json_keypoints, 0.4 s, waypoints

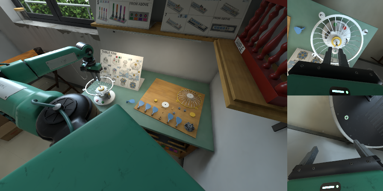R -82 -305 435, 0 1 -100, 64 77 1, 110. L 265 699 1000, 0 -1 -100, -57 82 -1, 20. Base. Head 46 49. Camera 103 59 1471, 46 47 -75, 72 -70 0
{"right": {"points": [-82.1, -306.1, 555.2, -123.1, -354.8, 434.6, -40.4, -254.5, 435.9]}, "left": {"points": [264.9, 699.2, 1120.3, 253.8, 715.0, 1000.2, 276.3, 682.1, 1000.4]}, "base": [0.0, 0.0, 0.000], "head": [0.801, 0.848]}

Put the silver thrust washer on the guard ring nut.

{"right": {"points": [-81.7, -306.3, 555.1, -123.0, -355.0, 434.5, -40.3, -254.7, 435.7]}, "left": {"points": [261.3, 706.5, 1105.4, 255.2, 714.8, 985.4, 266.6, 698.3, 985.4]}, "base": [0.1, -0.1, 0.000], "head": [0.799, 0.849]}
